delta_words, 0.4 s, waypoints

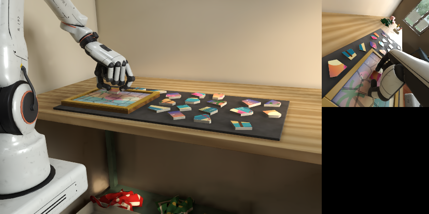R -181 273 1104, 0 100 0, 95 0 -32, 20, tips 24 38 155, 24 94 157, 9 64 89, -14 60 80, -31 59 72. Camera 309, -1 29 96, 100 3 0

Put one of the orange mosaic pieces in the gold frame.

R down 12 near 2 close 16t501509497i501491497m500500500r500500500l501500501
